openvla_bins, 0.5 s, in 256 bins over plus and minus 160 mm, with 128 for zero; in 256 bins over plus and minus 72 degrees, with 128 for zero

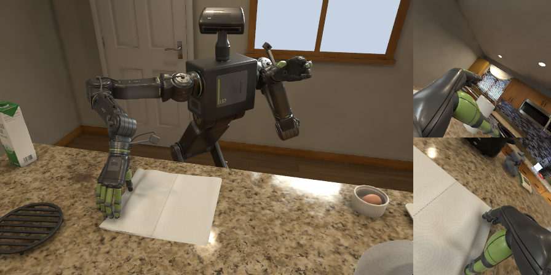R -249 189 862, 0 88 47, -14 47 -87, 96, tips 15 -13 123, 21 105 124, 4 106 125, -12 107 122, -28 105 102. L 240 -209 880, -46 35 -81, -82 19 55, 96, tips 15 12 123, 21 -106 124, 4 -106 125, -13 -107 122, -28 -104 102. Camera 1551, -1 -87 -49

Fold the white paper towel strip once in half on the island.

124 73 108 121 127 130 255 128 128 128 128 128 128 128 128 128 128 128 128 128 128 128 128 128 128 128 128 128 255 128 128 128 128 128 128 128 128 128 128 128 128 128 128 128
